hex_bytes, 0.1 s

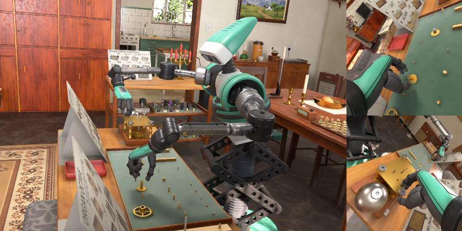R -209 478 1660, -1 100 0, 60 0 -80, 30, tips 15 24 124, 24 69 125, 6 69 125, -10 40 66, -22 39 59. L -68 532 1075, 0 100 0, 88 0 -47, 30, tips 15 -24 124, 24 -69 125, 6 -69 125, -10 -40 66, -22 -39 60. Base. Camera 595, 2 27 96, 100 -8 0

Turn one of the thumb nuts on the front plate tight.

7F58007F78067EC56AB01800800800800800800800800800800800800800800800800800800800800800B02800800800800800800800800800800800800800800800800800800
